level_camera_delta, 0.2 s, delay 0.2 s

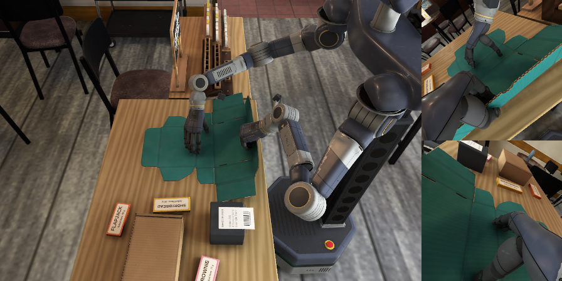R -33 1026 871, 18 98 -11, -32 -4 -95, 96, tips 15 -12 122, 21 106 124, 4 107 125, -13 107 122, -28 104 102. L 155 970 824, 9 98 16, 98 -6 -17, 0, tips 16 -33 123, 21 -46 124, 4 -44 124, -12 -42 119, -27 -49 109. Base. Camera 1843, 0 76 65, 100 0 0

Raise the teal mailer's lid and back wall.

R500504502501500499495t499512502i500492501m499494500r500495500l500496502 L512550500500500499500t500467485i497524485m502516488r500500500l500499500 B500500500
